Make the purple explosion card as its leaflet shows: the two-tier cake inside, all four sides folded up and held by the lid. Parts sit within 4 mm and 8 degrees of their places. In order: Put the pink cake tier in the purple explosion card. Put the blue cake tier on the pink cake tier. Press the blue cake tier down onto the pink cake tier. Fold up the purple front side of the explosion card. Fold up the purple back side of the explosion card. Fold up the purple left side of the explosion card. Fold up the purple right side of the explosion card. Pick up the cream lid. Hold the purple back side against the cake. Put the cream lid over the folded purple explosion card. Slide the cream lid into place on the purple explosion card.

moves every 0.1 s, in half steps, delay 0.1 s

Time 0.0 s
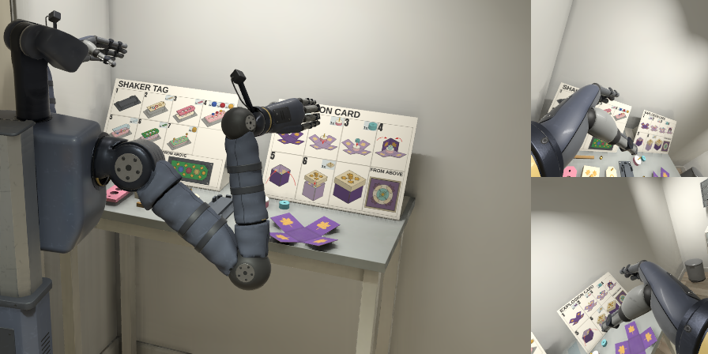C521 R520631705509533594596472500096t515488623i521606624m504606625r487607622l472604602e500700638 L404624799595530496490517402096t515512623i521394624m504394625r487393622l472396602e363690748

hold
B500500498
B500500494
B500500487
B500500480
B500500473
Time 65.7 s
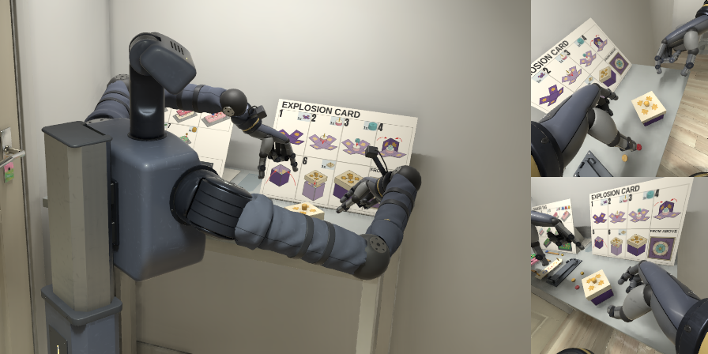C521 R559698726429568516522500598030t515515625i515578625m506543574r490540566l479539560e560683622 L518687752515597479416502446064t515507624i515400625m506456574r490460566l478461559e412643775

hold
hold
hold
hold
hold
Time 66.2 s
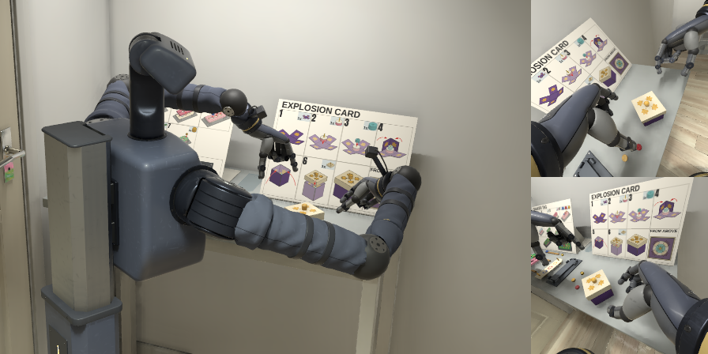C521 R559698726429568516522500598030t515515625i515578625m506543574r490540566l479539560e560683622 L518687752515597479416502446064t515507624i515400625m506456574r490460566l478461559e412643775

done
